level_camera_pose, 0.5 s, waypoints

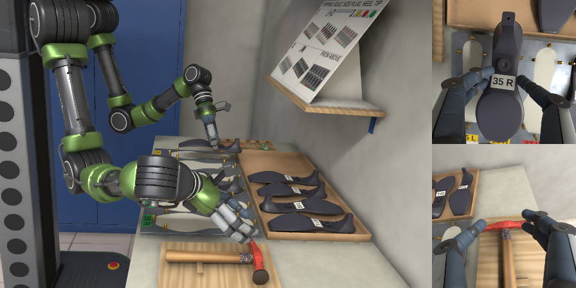R 99 407 676, 81 58 7, 7 3 -100, 56, tips 0 -37 146, 12 36 147, -12 36 147. L 33 429 1219, 31 95 7, 10 4 -99, 39, tips 0 29 145, 12 -24 147, -12 -32 147. Base. Camera 1321, 3 33 94, 100 -9 0
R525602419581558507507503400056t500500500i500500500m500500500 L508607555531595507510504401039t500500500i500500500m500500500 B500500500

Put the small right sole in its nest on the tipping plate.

L503616552530595507510504401025t500485496i500510497m500515497
